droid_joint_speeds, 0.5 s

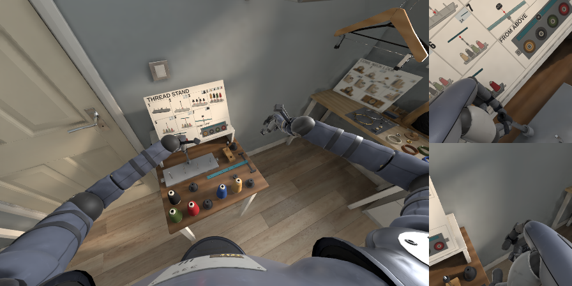R joints 47 65 -61 106 37 -44 95, 599 -291 272, 29 50 -82, 87 -50 0, 19, tips 17 23 106, 17 70 108, 7 44 74, -10 40 66, -22 39 60. L joints 40 25 -58 88 18 -66 55, 601 100 145, 3 -6 -100, -100 0 -3, 2, tips 16 -34 124, 16 -57 125, 7 -45 63, -10 -43 56, -22 -42 51. Torso joints 799. Base. Camera 126 -8 766, 63 -7 -77, -10 -99 0

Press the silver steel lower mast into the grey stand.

[0.00, 0.01, 0.00, 0.01, -0.01, 0.00, 0.01, 0.80, 0.000, 0.000, 0.000, 0.000, 0.000, 0.000, 0.000, 0.000, 0.000, 0.000, 0.000, 0.000, 0.000, 0.000, 0.000, 0.01, 0.01, 0.01, 0.04, 0.01, -0.03, 0.00, 1.00, -0.008, 0.054, 0.032, -0.012, -0.052, 0.036, 0.000, 0.000, 0.000, 0.000, 0.000, 0.000, 0.000, 0.000, 0.000, 0.001, 0.000, 0.000, 0.000]
